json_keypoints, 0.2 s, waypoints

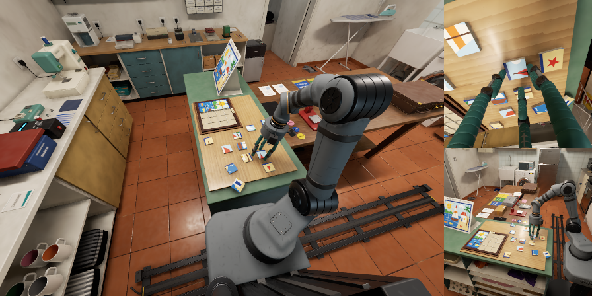R 413 -111 35, 0 17 -99, -85 -52 -9, 57. Base. Head -10 52. Camera 14 156 646, 60 -11 -79, -18 -98 0
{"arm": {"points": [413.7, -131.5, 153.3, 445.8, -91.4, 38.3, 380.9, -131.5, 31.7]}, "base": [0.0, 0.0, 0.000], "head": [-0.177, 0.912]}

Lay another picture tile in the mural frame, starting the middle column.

{"arm": {"points": [414.9, -130.7, 167.3, 444.7, -92.0, 52.1, 384.4, -129.3, 45.9]}, "base": [0.0, 0.1, 0.000], "head": [-0.178, 0.912]}
